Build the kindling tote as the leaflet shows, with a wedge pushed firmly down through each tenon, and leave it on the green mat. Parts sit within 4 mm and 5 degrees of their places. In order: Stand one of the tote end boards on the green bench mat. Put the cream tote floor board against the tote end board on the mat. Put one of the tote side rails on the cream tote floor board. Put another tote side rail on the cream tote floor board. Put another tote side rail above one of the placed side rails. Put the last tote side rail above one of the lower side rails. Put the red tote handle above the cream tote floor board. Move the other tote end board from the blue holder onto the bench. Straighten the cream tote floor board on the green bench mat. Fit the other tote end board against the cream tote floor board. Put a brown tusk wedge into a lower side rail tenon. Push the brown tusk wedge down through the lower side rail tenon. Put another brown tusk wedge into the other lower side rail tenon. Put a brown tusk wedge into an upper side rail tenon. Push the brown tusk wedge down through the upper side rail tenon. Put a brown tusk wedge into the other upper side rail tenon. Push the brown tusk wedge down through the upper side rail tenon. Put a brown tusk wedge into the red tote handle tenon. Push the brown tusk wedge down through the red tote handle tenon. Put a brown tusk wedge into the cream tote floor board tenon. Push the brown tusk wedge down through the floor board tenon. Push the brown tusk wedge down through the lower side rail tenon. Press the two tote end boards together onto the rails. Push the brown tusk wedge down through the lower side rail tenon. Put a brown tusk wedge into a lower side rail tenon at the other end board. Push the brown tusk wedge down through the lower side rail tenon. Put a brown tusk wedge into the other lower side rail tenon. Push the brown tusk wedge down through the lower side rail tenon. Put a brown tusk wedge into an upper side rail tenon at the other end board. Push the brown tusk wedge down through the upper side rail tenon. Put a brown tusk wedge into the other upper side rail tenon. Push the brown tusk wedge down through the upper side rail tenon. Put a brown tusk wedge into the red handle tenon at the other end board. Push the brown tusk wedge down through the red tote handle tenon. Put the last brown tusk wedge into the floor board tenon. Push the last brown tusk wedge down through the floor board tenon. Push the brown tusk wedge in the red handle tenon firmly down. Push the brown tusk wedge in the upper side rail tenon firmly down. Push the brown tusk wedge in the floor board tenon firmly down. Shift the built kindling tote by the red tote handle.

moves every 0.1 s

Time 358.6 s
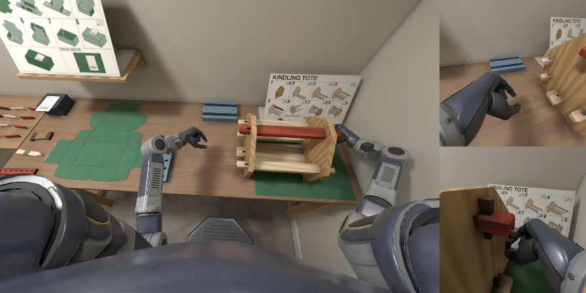C561 R611650347441576529506469595006t515531625i515562626m506544574r490540566l479539559e592619249 L479654341563577497494501400008t515470624i516437625m507456574r490459566l479461559e449631240 E504560

R490496506505501498500 L448491500
R493498503503501498500 L449492500
L449492500499500501500
L448492500e475499514
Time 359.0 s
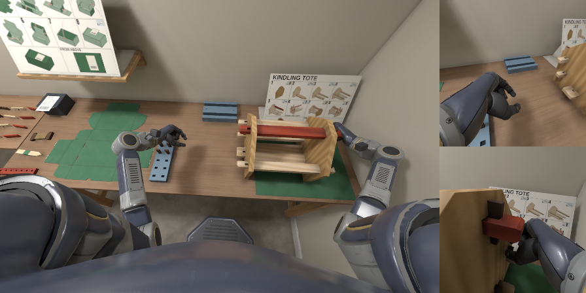C561 R609649349443576532506466594006t515531625i515562626m506544574r490540566l479539559e590621249 L457650341562578497494500400008t515470624i516437625m507456574r490459566l479461559e444631245 E504560

L448492501500500501500
L448493500
L448492500500500501500
L449492500
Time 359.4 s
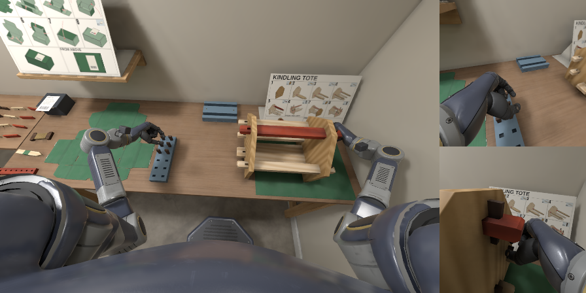C561 R609649349443576532506466594006t515531625i515562626m506544574r490540566l479539559e590621249 L433647342561579497495500400008t515470624i516437625m507456574r490459566l479461559e433630250 E504560

L451492500500500501500
L459493500
L471495500500500501500e479492505
L484498499
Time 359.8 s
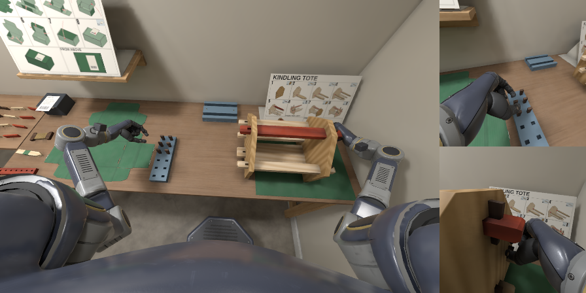C561 R609649349443576532506466594006t515531625i515562626m506544574r490540566l479539559e590621249 L419644342560580497495500400008t515470624i516437625m507456574r490459566l479461559e422626254 E504560

L494499499
hold
hold
hold
hold
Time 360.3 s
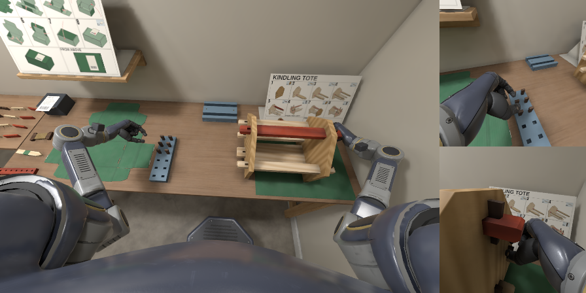C561 R609649349443576532506466594006t515531625i515562626m506544574r490540566l479539559e590621249 L417644342560580497495500400008t515470624i516437625m507456574r490459566l479461559e420626254 E504560

hold
hold
L501500499
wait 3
R500501499
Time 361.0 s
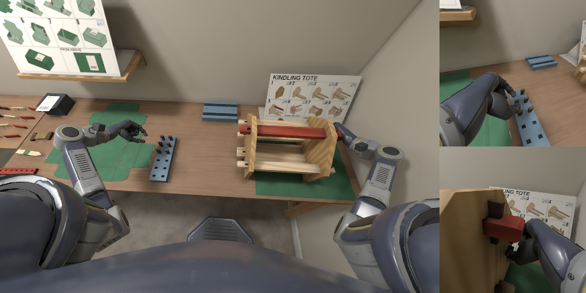C561 R609649349443576532506466594006t515531625i515562626m506544574r490540566l479539559e590621249 L417644342560580497495500400008t515470624i516437625m507456574r490459566l479461559e421626254 E504560

R500504499
R499506499
R499507499500500501500
R500507499
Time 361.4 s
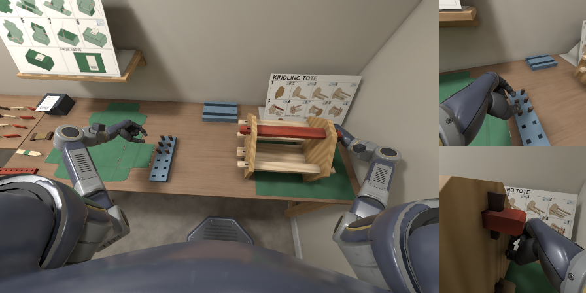C561 R609652349443576532507466594006t515531625i515562626m506544574r490540566l479539559e590621249 L417644342560580497495500400008t515470624i516437625m507456574r490459566l479461559e421626254 E504560

R500507499
R500507499
R500507499
R500507499
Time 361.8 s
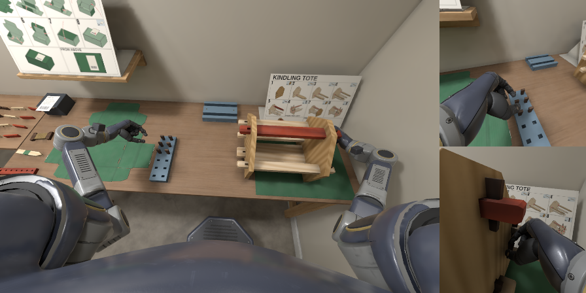C561 R609654349443575532507466594007t515531625i516562626m506544574r490540566l479539559e590621250 L417644342560580497495500400008t515470624i516437625m507456574r490459566l479461559e421626255 E504560

R500504500 L500499499
hold
hold
Ri499500500
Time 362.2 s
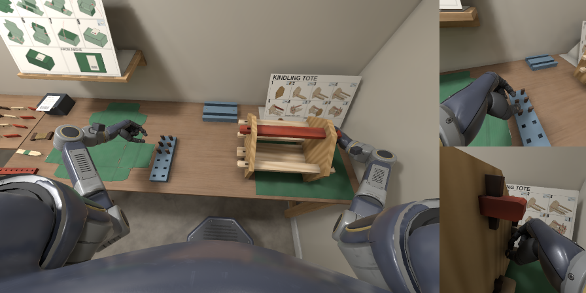C561 R609655349443575532507465593006t515531625i516562625m506544574r490540566l479539559e590621251 L417644343560580497495500400008t515470624i516437625m507456574r490459566l479461559e421626255 E504560

hold
R499503499
hold
Ri499501500
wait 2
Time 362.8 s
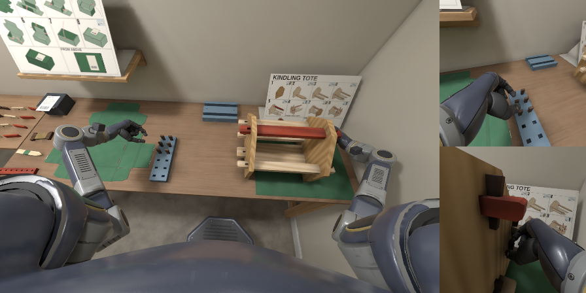C561 R609655349443575532507465593007t515531625i515562625m506544574r490540566l479539559e590621251 L417644343560580497495500400008t515470624i516437625m507456574r490459566l479461559e421626255 E504560

hold
Ri499500500
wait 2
Ri499500500
hold
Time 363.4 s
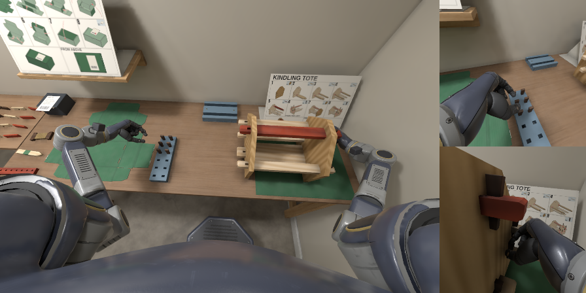C561 R609655349443575532507465593007t515531625i515562625m506544574r490540566l479539559e590621251 L417644343560580497495500400008t515470624i516437625m507456574r490459566l479461559e421626255 E504560

hold
hold
hold
hold
hold
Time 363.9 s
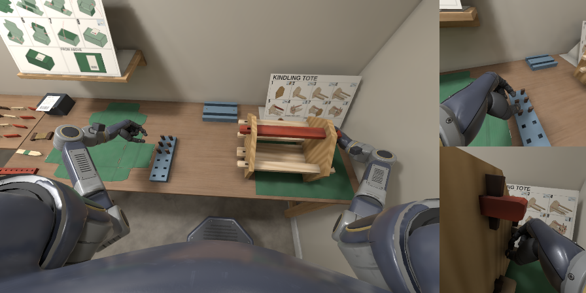C561 R609655349443575532507465593007t515531625i515562625m506544574r490540566l479539559e590621251 L417644343560580497495500400008t515470624i516437625m507456574r490459566l479461559e421626255 E504560

hold
hold
hold
hold
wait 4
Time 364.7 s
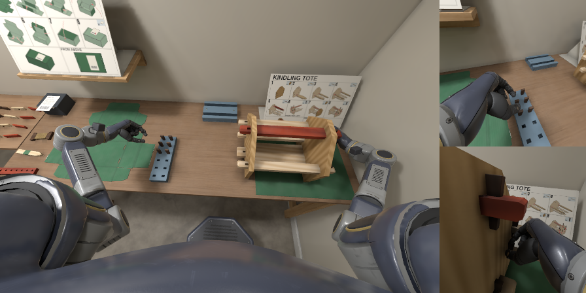C561 R609655349443575532507465593007t515531625i515562625m506544574r490540566l479539559e590621251 L417644343560580497495500400008t515470624i516437625m507456574r490459566l479461559e421626255 E504560

hold
hold
hold
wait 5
R500501499
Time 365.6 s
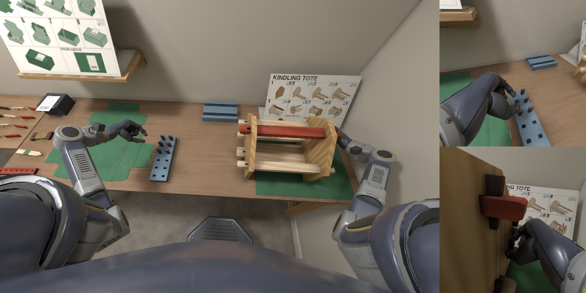C561 R609655349443575532507465593007t515531625i515563625m506544574r490540566l479539559e590621250 L417644343560580497495500400008t515470624i516437625m507456574r490459566l479461559e421626255 E504560

R501498499
R501493499
R503488498
R507487497500499500500
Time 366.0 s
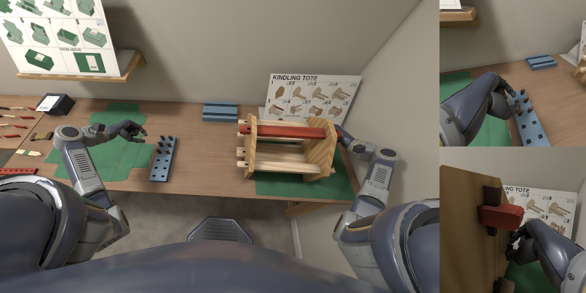C561 R610652348443576531506466594007t515531625i515562625m506544574r490540566l479539559e590621250 L417644342560580497495500400008t515470624i516437625m507456574r490459566l479461559e420626254 E504560

R511489495i500499500
R515490493500500499500i500499500
R519489492500501498500i500499500 L500500499
R518482491499502496500i500501500e511494494
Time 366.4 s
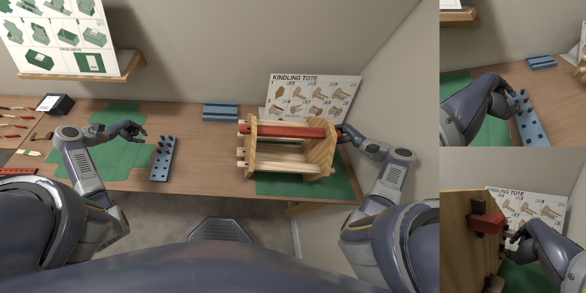C561 R616648346444576532506466594006t515531625i515562625m506544574r490540566l479539559e594618250 L417644342560580497495500400008t515470624i516437625m507456574r490459566l479461559e421626254 E504560

R515474491497503494500i500501500
R513466491495503493500
R510461491494502493500
R506459491493502494500
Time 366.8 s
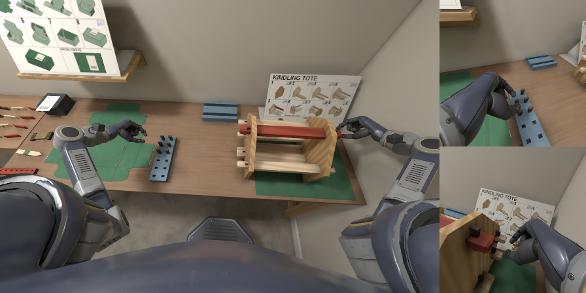C561 R623632342454585527507473596007t515531625i515562625m506544574r490540566l479539559e598615246 L417644342560580497495500400008t515470624i516437625m507456574r490459566l479461559e421626254 E504560

R503457492493501495500
R500457492493500496500
R497457492493500497500e521480501
R494457493493500497500e521478501
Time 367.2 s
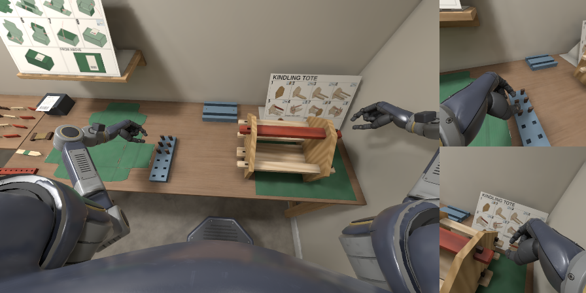C561 R623613339460590518507483598007t515531625i515562625m506544574r490540566l479539559e606609246 L417644342560580497495500400008t515470624i516437625m507456574r490459566l479461559e421626254 E504560

R492457492493500497500
R490458492493500498500
R489459492493500498500
R489460493493500497500
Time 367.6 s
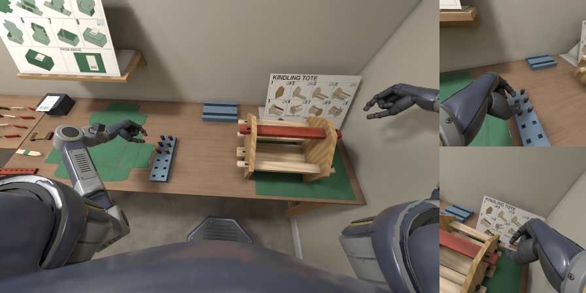C561 R619595335464593508507494600007t515531625i515562625m506544574r490540566l479539559e614599248 L417644342560580497495500400008t515470624i516437625m507456574r490459566l479461559e421626254 E504560

R490463493494501497500
R492472494496501499500e512478505
R494482496497500500500
R497491498
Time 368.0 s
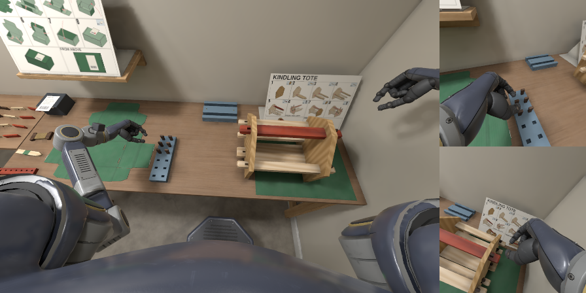C561 R616584333466594503507500600007t515531625i515562625m506544574r490540566l479539559e619589251 L417644342560580497495500400008t515470624i516437625m507456574r490459566l479461559e421626254 E504560

R499497499
hold
hold
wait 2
R499502498 L499502499
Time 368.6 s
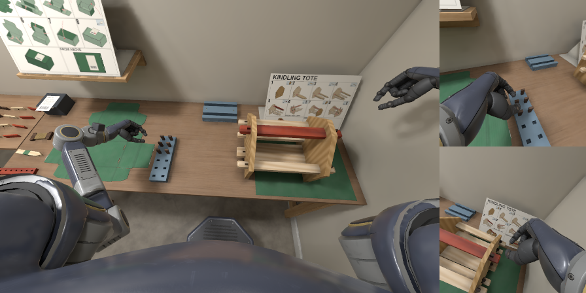C561 R616584333466594502507500600007t515531625i515562625m506544574r490540566l479539559e619589251 L417644342560580497495500400008t515470624i516437625m507456574r490459566l479461559e420626254 E504560

R500508499e500509501 L500508499e499508501
R500516499e500517501 L500516499e499517501
R499522499e500522500 L500522499e500521500
R499525499e498524499 L499525499e501521500
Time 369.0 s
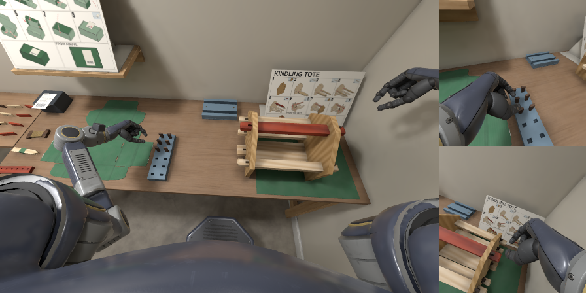C561 R616585333466594503507500600007t515531625i515562625m506544574r490540566l479539559e619589251 L417645342560580497495500400008t515470624i516437625m507456574r490459566l479461559e421626254 E504560

R500523499e499523500 L499524499e501520500
R500519498e500519501 L500520499e500520501
R499516498e501517501 L500516499e499519501
R499511499e502513502 L499511499e497517501
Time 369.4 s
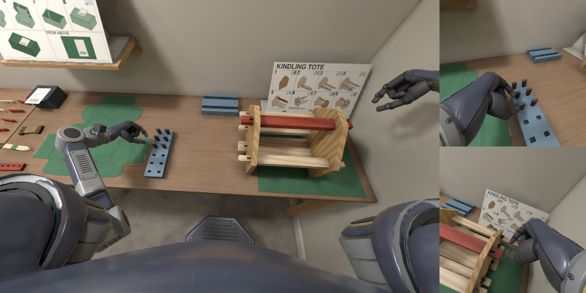C561 R616585333466594503507500600007t515531625i515562625m506544574r490540566l479539559e619590251 L417646342560580497495500400008t515470624i516437625m507456574r490459566l479461559e421626254 E504560

hold
hold
hold
hold
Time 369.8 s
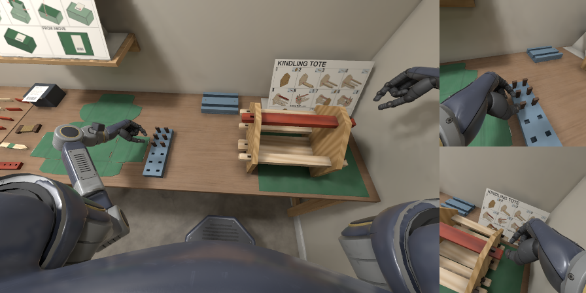C561 R616584333466594502507500600007t515531625i515562625m506544574r490540566l479539559e619589251 L417644342560580497495500400008t515470624i516437625m507456574r490459566l479461559e420626254 E504560

L500500499
L501501499
L502503499
L504506499
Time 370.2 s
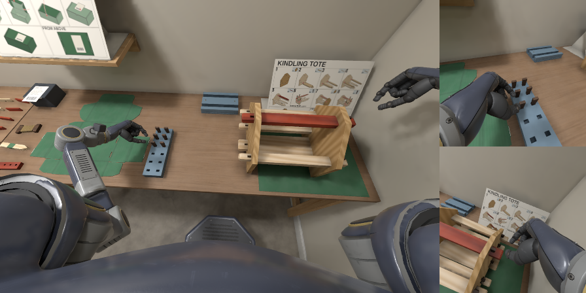C561 R616584333466594503507500600007t515531625i515562625m506544574r490540566l479539559e619589251 L418645342560580497495500400008t515470624i516437625m507456574r490459566l479461559e421626254 E504560

L507510498
L509513498
L510514498
L508513498
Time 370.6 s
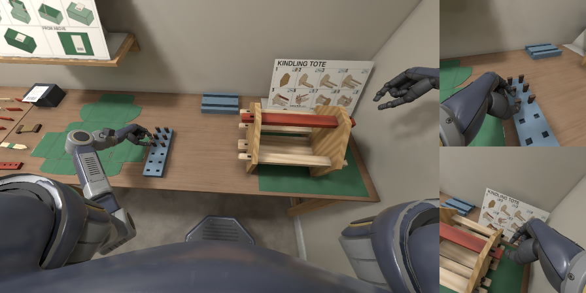C561 R616584333466594503507500600007t515531625i515562625m506544574r490540566l479539559e619589251 L422651342560580497495500400008t515470624i516437625m507456574r490459566l479461559e425628253 E504560

L506510498
L503505499
L501502499
hold
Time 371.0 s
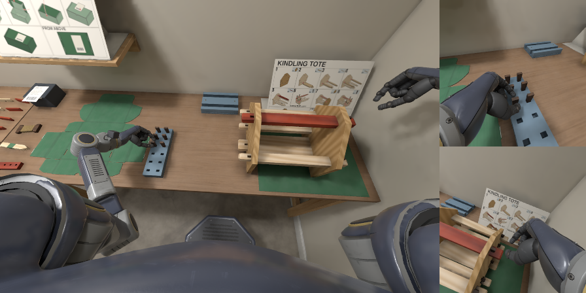C561 R616584333466594503507500600007t515531625i515562625m506544574r490540566l479539559e619589251 L423653342560580497495500400008t515470624i516437625m507456574r490459566l479461559e427628252 E504560

hold
Lt500498500i500501500
Lt500495500i500503500
hold
Lt500496500i500504500
